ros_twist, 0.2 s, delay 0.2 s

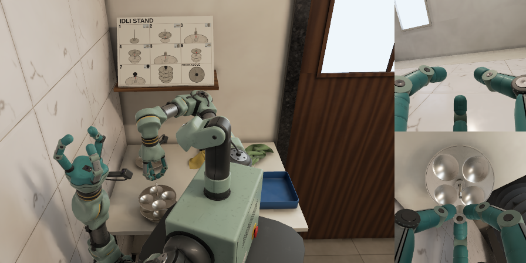R 356 -230 200, 0 0 -100, -81 58 0, 10, tips 0 -14 145, 11 7 144, -10 6 144. L 262 162 610, -26 14 96, 4 -99 15, 40, tips 0 28 146, 24 -14 147, -24 -14 146. Base. Camera -175 584 959, 34 -79 -51, -92 -39 -2

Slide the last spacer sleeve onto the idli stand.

right_twist: {linear: {x: -0.002, y: -0.015, z: -0.067}, angular: {x: 0.00, y: 0.00, z: 0.00}}
right_gripper: {position: 0.000}
right_thumb: {thumb_x: 0.000, thumb_y: 0.000, thumb_z: 0.000}
right_index: {index_x: 0.000, index_y: 0.000, index_z: 0.000}
right_middle: {middle_x: 0.000, middle_y: 0.000, middle_z: 0.000}
left_twist: {linear: {x: 0.000, y: 0.000, z: 0.000}, angular: {x: 0.00, y: 0.00, z: 0.00}}
left_gripper: {position: 0.040}
left_thumb: {thumb_x: 0.000, thumb_y: 0.000, thumb_z: 0.000}
left_index: {index_x: 0.000, index_y: 0.000, index_z: 0.000}
left_middle: {middle_x: 0.000, middle_y: 0.000, middle_z: 0.000}
cmd_vel: {linear: {x: 0.000, y: 0.000}, angular: {z: 0.00}}
